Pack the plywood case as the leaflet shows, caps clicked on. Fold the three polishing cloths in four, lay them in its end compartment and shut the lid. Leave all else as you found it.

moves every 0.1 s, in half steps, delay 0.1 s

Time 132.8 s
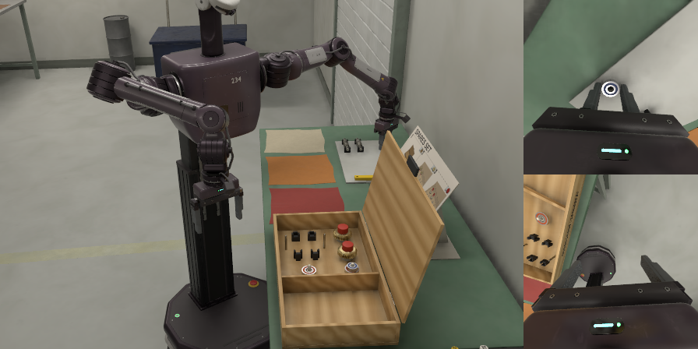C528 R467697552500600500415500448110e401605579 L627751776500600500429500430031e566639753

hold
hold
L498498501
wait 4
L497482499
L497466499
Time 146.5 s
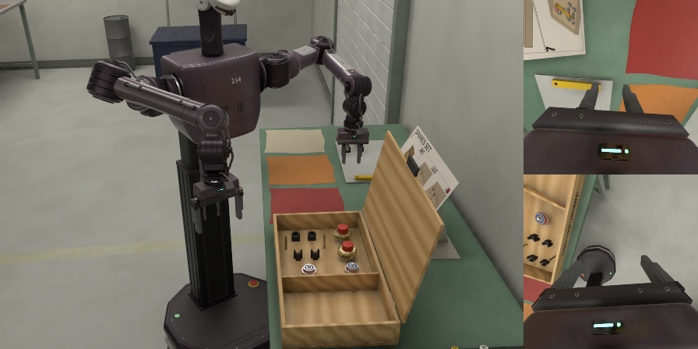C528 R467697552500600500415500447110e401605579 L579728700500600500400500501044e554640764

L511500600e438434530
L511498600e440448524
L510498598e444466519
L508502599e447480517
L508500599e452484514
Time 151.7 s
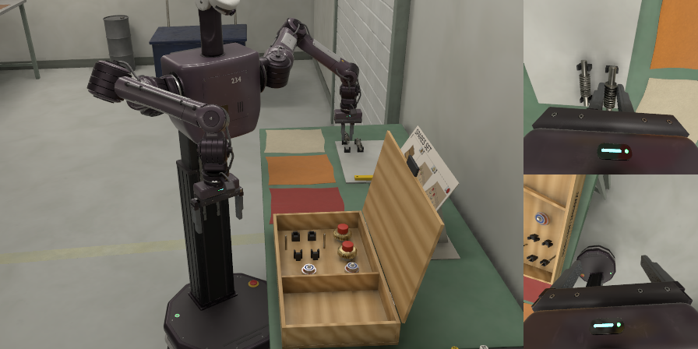C528 R467697552500600500415500448110e401605579 L586739777500600500400500501022e526624775

L490452428
L488478410
L488492403500498500500
L488498403e519514500
L487498401e528520499
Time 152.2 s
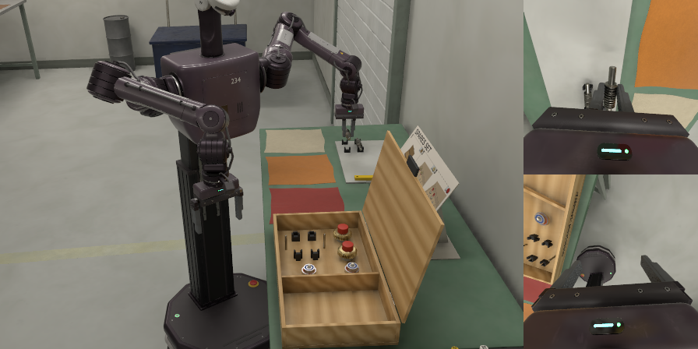C528 R467697552500600500415500448110e401605579 L584728756500600500400500501022e524619775

L487496401e535516495
L487496404e542518492
L486498403500500500500
L487496401
L487498404
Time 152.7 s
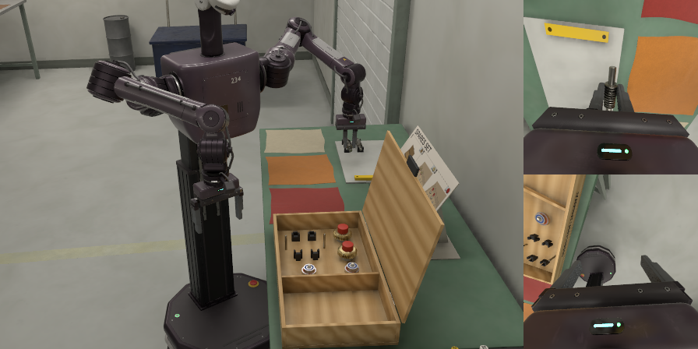C528 R467697552500600500415500447110e401605579 L581728728500600500400500500022e534624773

L487496404
L486496403e574532463
L486496403
L484496404
L480498404500498500500
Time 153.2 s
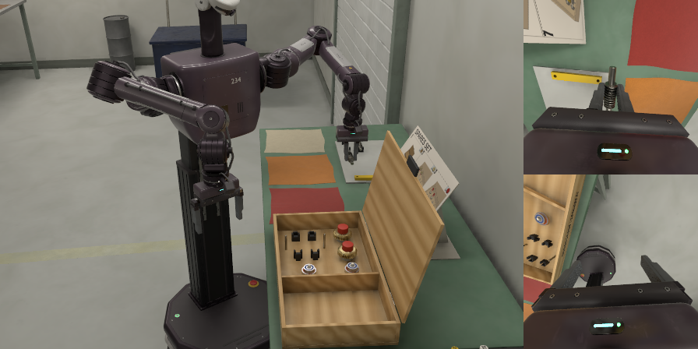C528 R467697552500600500415500448110e401605579 L578728700500600500400500500022e553631764

L477498403
L473496406
L472496407
L470496408
L464498409
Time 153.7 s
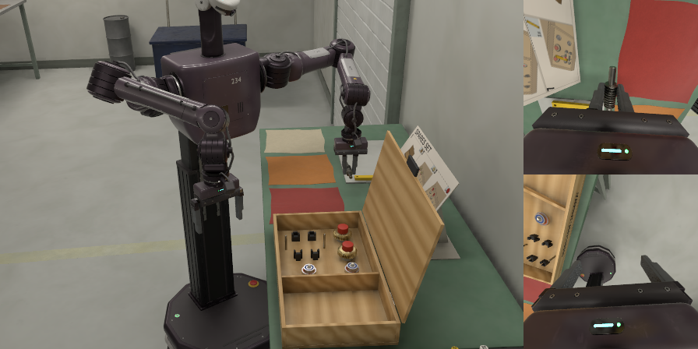C528 R467697552500600500415500447110e401605579 L573727673500600500400500499022e573639744

L461498409
L458498411e532520394
L458498411e524510392
L456498412e517496388
L454498413500498500500e508482386
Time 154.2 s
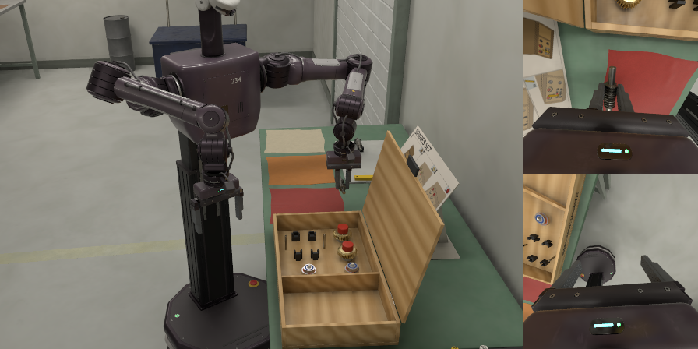C528 R467697552500600500415500447110e401605579 L563728648500600500400500499022e583645716

L454496413e499470387
L453498414e490466388
Re506500498 L453500414e478460391
L451500415e469456392
L454498416e458464396
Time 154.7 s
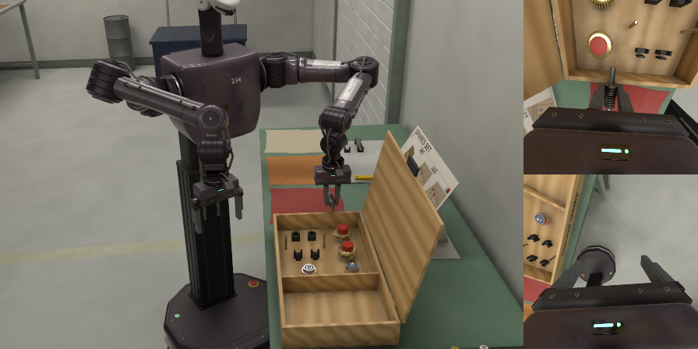C528 R467697552500600500415500448110e401605579 L550728623500600501400500498022e582637685

L454500416e453476404
L453502418e449488412
L456512423e447498420
L464530440
L478542465
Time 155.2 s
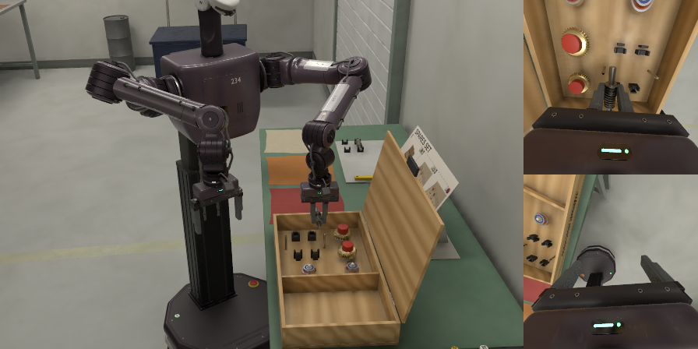C528 R467697552500600500415500448110e401605579 L538730599500600501400500499022e569631659

L491548486
L499540498
L500528504
L500514504
hold
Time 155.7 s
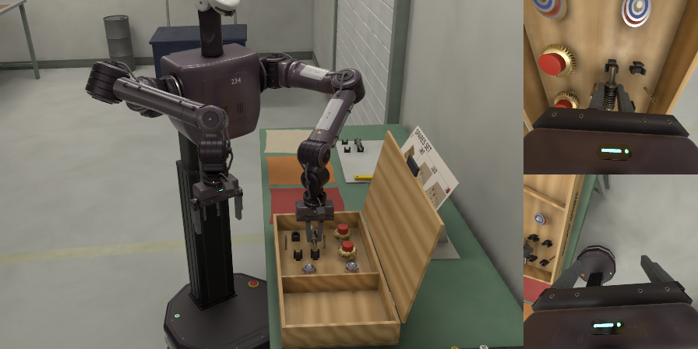C528 R467697552500600500415500447110e401605579 L535741594500600500400500499022e564638653

hold
hold
hold
L502498506
hold
hold
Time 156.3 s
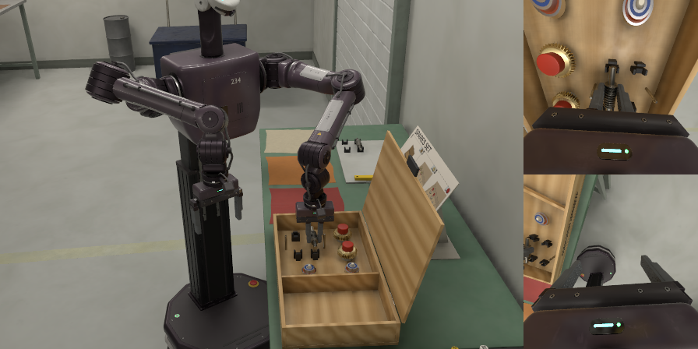C528 R467697552500600500415500448110e401605579 L535742594500600500400500499022e564639653

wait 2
L499502503
L500506504
L500506504
L501506502500498500500
L499506503
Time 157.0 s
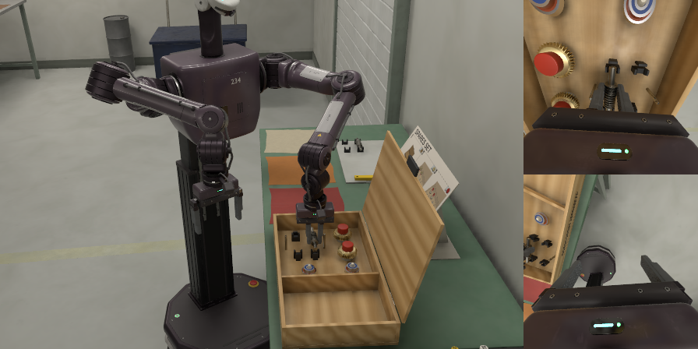C528 R467697552500600500415500447110e401605579 L535743594500600500400500499022e564639653

L499506503
L499506503
L499506503
L501506502
L501506502
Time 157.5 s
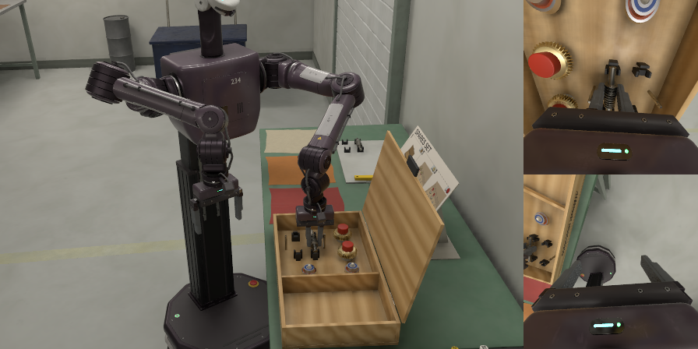C528 R467697552500600500415500447110e401605579 L535746594500600500400500498022e564641653

L499506503
L499506503
L499498503
hold
hold
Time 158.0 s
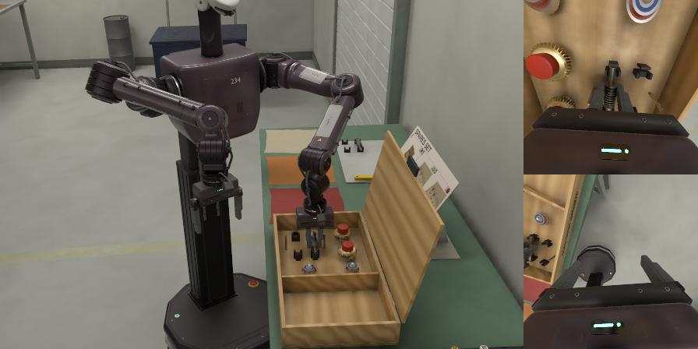C528 R467697552500600500415500448110e401605579 L535747594500600500400500498022e564642652

hold
hold
hold
L499498503500500500510
L499498503500500500508
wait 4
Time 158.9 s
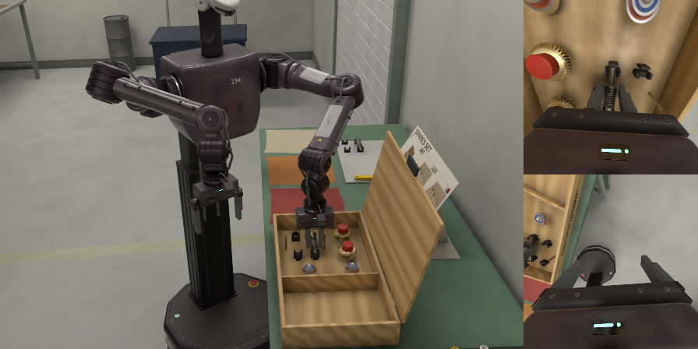C528 R467697552500600500415500447110e401605579 L535747594500600500400500498030e564642652

hold
hold
L500484504
L500468504
L499450503
L503438508
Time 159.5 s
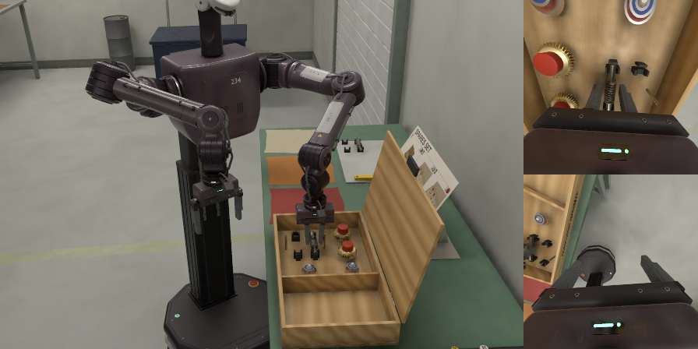C528 R467697552500600500415500448110e401605579 L535742594500600500400500498030e564640653

L513434527
L528440551500502500500
L539462573e543474565
L546486587e544484574
L548496590e541494580
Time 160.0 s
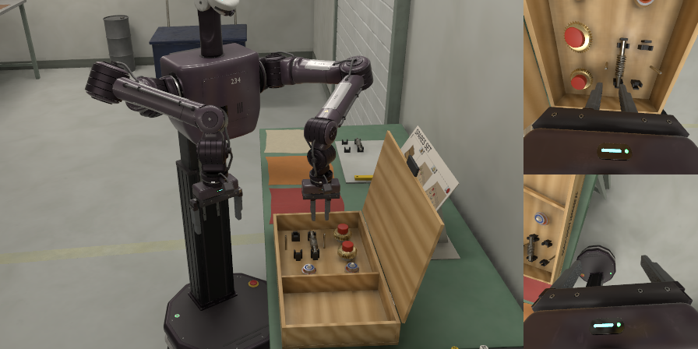C528 R467697552500600500415500447110e401605579 L541728606500600500400500499030e573631665

L548496590e535494585
L545498590
L544496588
L543496591
L543498591
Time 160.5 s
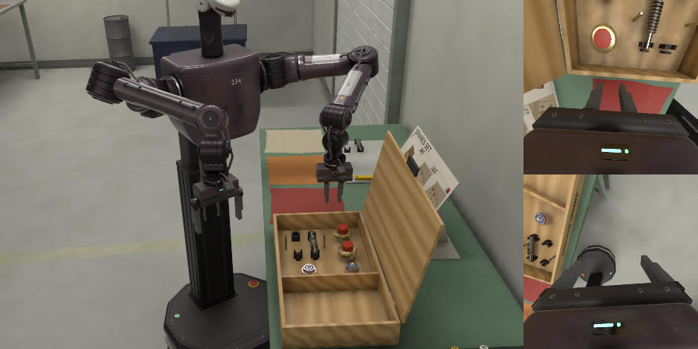C528 R467697552500600500415500447110e401606579 L554727631500600500400500499030e582630691

L542498589
L542500592
L541498590
L539498591
L537500592500502500500
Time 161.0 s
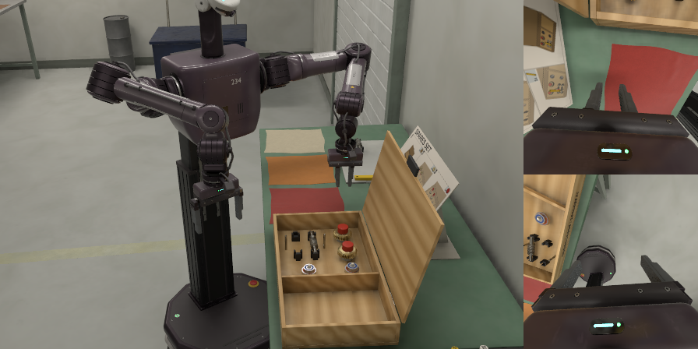C528 R467697552500600500415500447110e401606579 L566727656500600500400500499030e582636722

L534500592
L533498593e448526594
L531498594e443514586
L529500595e441496575
L529500595e440484566
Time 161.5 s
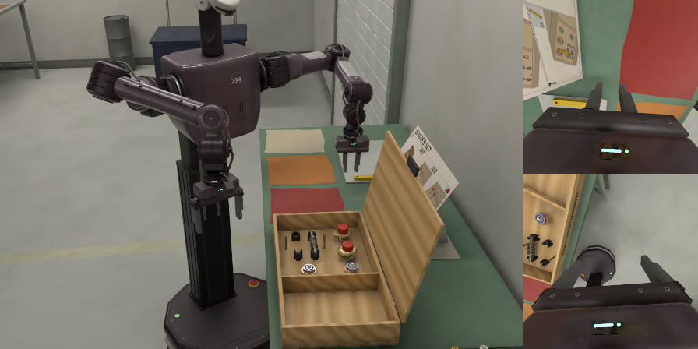C528 R467697552500600500415500448110e401605579 L576728683499600499400499500030e567644751

Re506500498 L527500594e439468557
L525500595e442452546
L523500597e445440537
L522498595501502497500e447448529
L522498595
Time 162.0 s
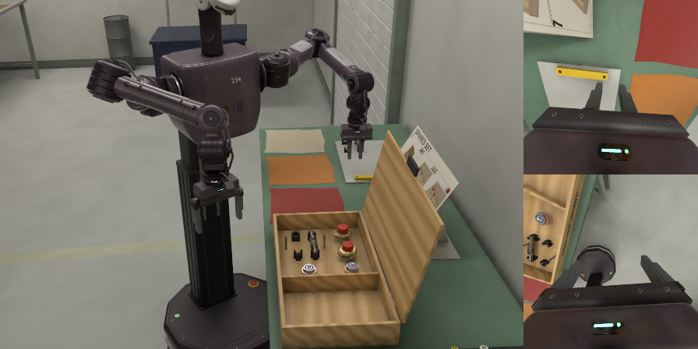C528 R467697552500600500415500447110e401605579 L584728710500600500400500500030e549633767

L522500595
L522500595
L522500598500500500500
L520500596e470490509
L520500596e478494507
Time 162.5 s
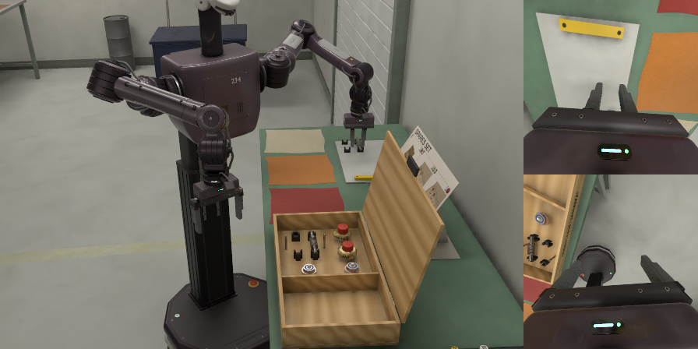C528 R467697552500600500415500448110e401605579 L591728736500600500400500501030e536626773

L520500596e488496503
L523500597
L522500595
L521500593
L520514587
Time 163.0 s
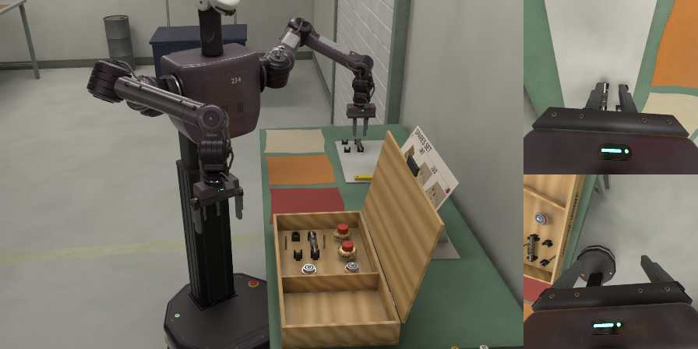C528 R467697552500600500415500448110e401605579 L597729763500600500400500501030e532624774

L517528575
L511540547
L504546521
L498540508
L497528502e509520499
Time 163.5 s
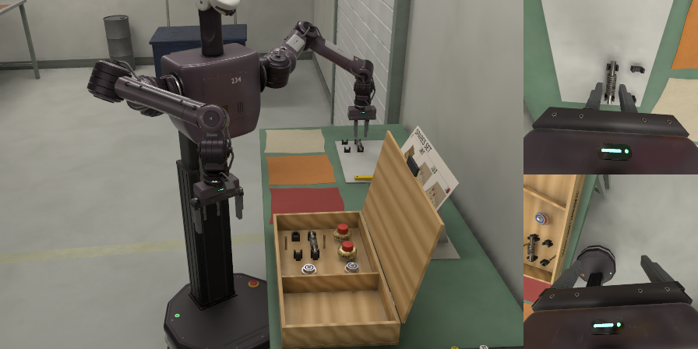C528 R467697552500600500415500447110e401605579 L601739777500600500400500501030e538627772

L497514499e503512501
Le504506500
hold
hold
hold
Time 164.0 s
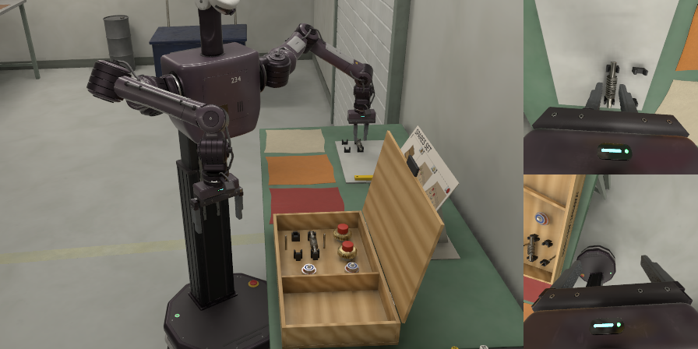C528 R467697552500600500415500448110e401605579 L601742777500600500400500501030e539630772

L497498499
L494498499
L493498497
hold
hold
L498504501500500500506
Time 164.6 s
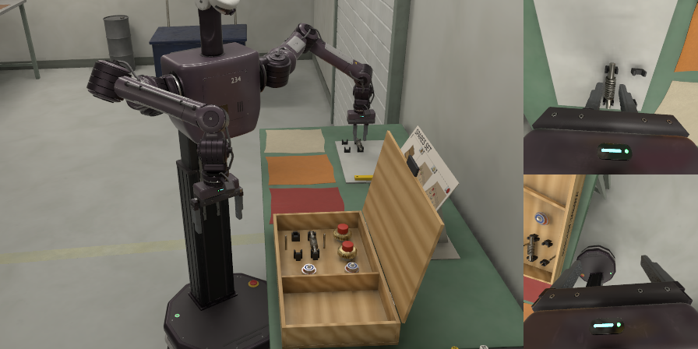C528 R467697552500600500415500448110e401605579 L600742777500600500400500501030e538630773

L498510501
L498516501
L498518501
L498518501500502500500
L496518500
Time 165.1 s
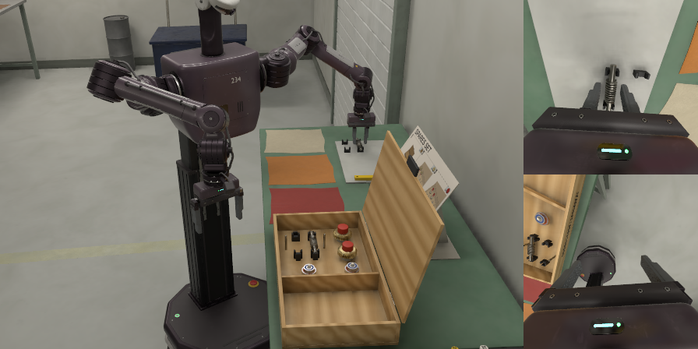C528 R467697552500600500415500448110e401605579 L600746777500600500400500501036e539631772

L497514499
L498510501
hold
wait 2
L497498499500500500464
hold
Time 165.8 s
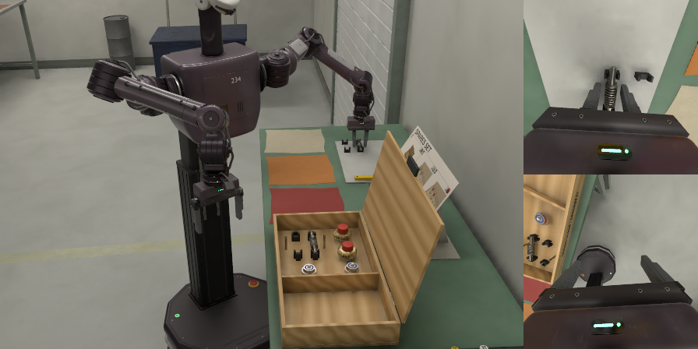C528 R467697552500600500415500448110e401605579 L600749777500600500400500501036e541633772

hold
L497498502
hold
hold
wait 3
L498484501
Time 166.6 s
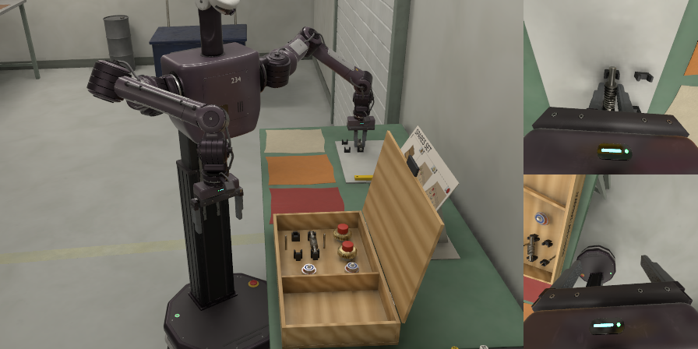C528 R467697552500600500415500448110e401605579 L600749777500600500400500502022e541633771

L497468499
L496448498
L497434495
L491426475e473470505
L485430450e471478507
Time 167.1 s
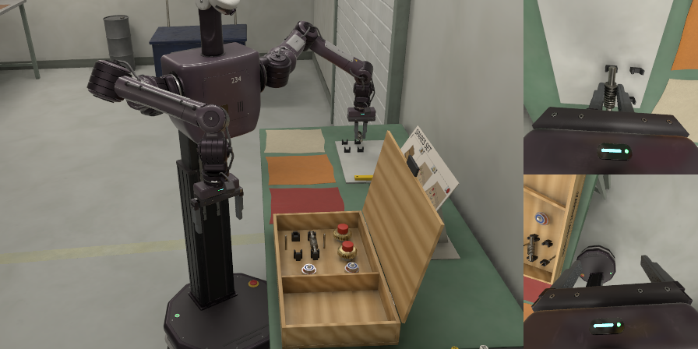C528 R467697552500600500415500448110e401605579 L600737776500600500400500501022e537627772

L479452430
L476478413
L474494407
L475496405
L473496406
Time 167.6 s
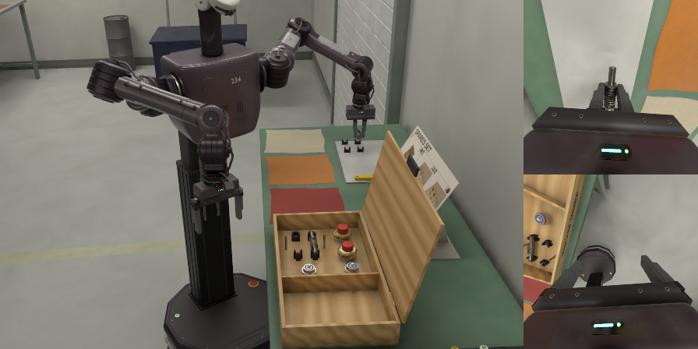C528 R467697552500600500415500448110e401605579 L594728754500600500400500501022e532624774

L473496406500498500500
L473498406e526516493
L473498406e531522492
L473496406
L474496407
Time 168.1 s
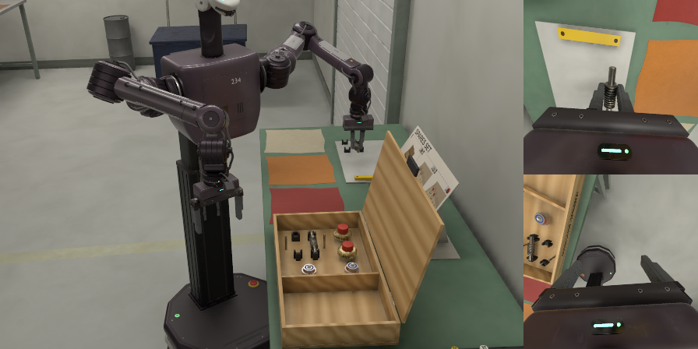C528 R467697552500600500415500448110e401605579 L588728727500600501400500500022e537627772

L473496406
L473496406
L473496406e565510461
L472496407e569510449
L470498408e569518444
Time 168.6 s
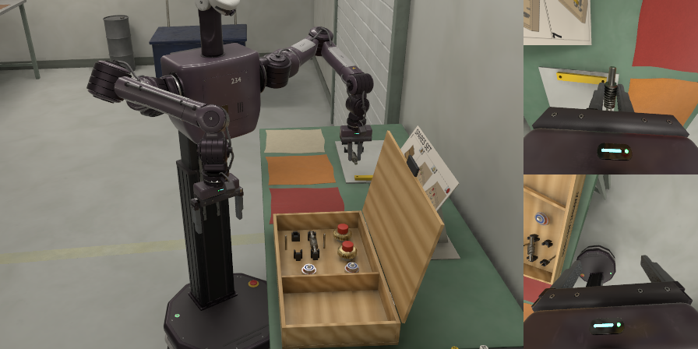C528 R467697552500600500415500447110e401605579 L581727700500600500400500500022e553631764

L468498409e565530442
L468496409499498498500
L466496408
L466496408
L462498410
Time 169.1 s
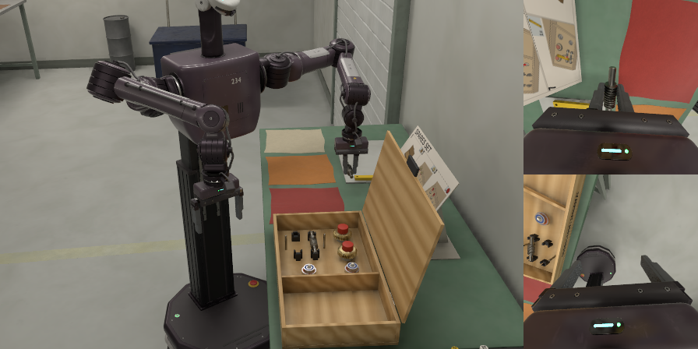C528 R467697552500600500415500447110e401605579 L573727674501600500400501500022e571638747

L459498410
L459496412e537524398
L457496414e529516396
L454498413e523504393
L449500416e514494387
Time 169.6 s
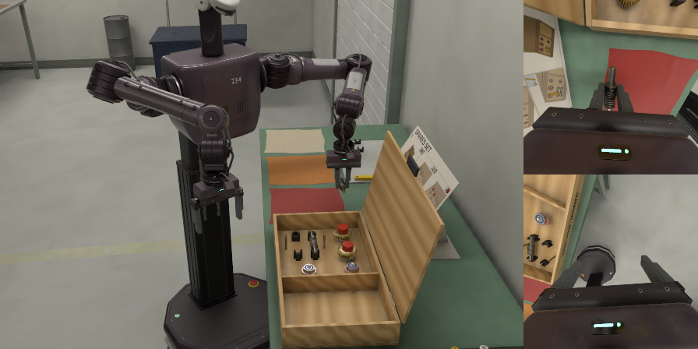C528 R467697552500600500415500447110e401605579 L562727649500600500400500500022e582645720

L448498417500498500500e506480390
L444498419e497466386
L441498421e486458388
L440498424e477456392
L439498425e467454395
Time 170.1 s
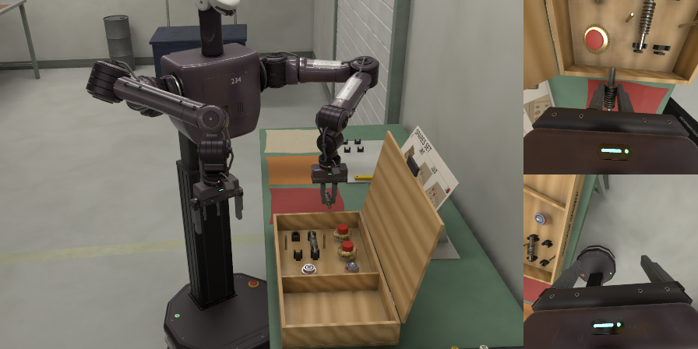C528 R467697552500600500415500448110e401605579 L548728625500600500400500499022e583638689

L437500426e457466399
L437500426e454488408
L436500429e448500414
L436500429
L443512437
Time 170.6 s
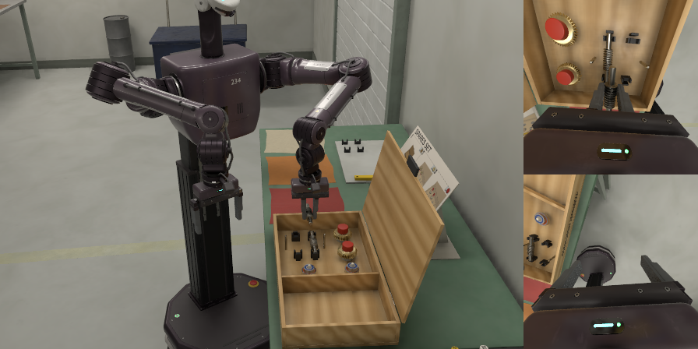C528 R467697552500600500415500448110e401605579 L530729604500600501400500499022e571632662

L452528447
L471542469
L490548488
L499540498
L502528503
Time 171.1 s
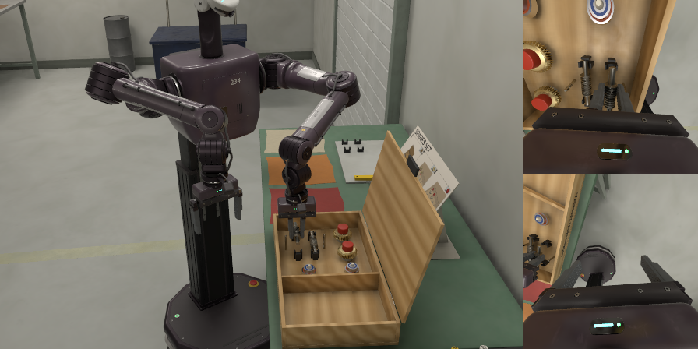C528 R467697551500600500415500448110e401605580 L521739593500600500400500499022e560638649

L500514504
hold
hold
hold
hold
hold
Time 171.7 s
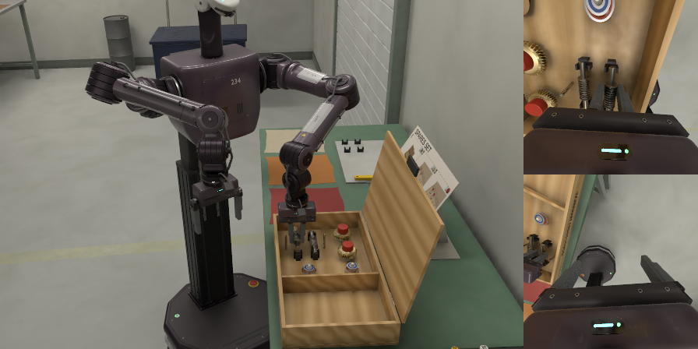C528 R467697552500600500415500448110e401605580 L521742593500600500400500499022e560641648

hold
L503498505
L504498507
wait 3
L499500503500498500500
L498502501
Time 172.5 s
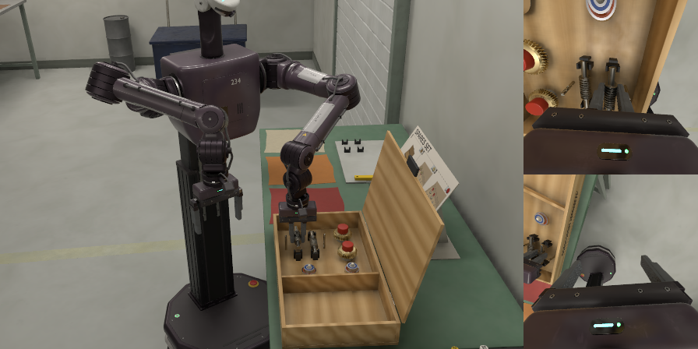C528 R467697552500600500415500448110e401605579 L522742594500600500400500499022e560641649

L498504501
L499506503
L499508503
L499506503
L502506503
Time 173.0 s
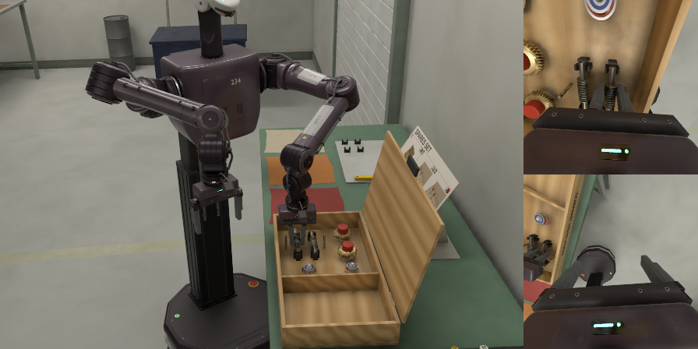C528 R467697552500600500415500447110e401605579 L522744594500600500400500498022e560642648

L502506503e495500496
L501506502e493502493
L499506503e495504496
L500506504e496504498
L501506502
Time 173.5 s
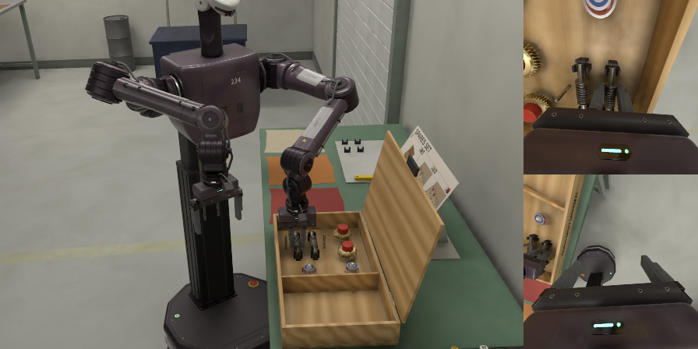C528 R467697552500600500415500447110e401605579 L522746594500600500400500498022e559643648

hold
L499498503
hold
hold
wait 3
L500498504500500500510
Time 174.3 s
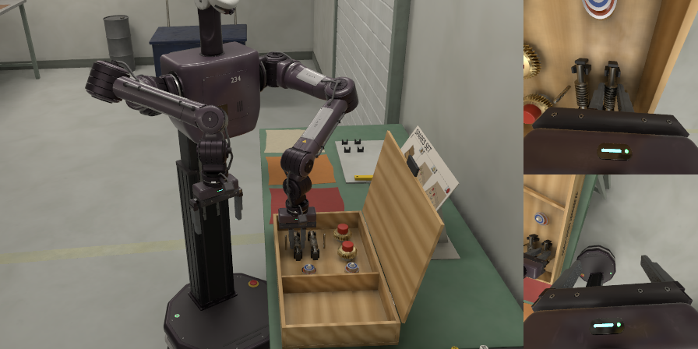C528 R467697552500600500415500448110e401604579 L522747594500600500400500498022e559643648

hold
hold
hold
hold
hold
L499484503500500500506
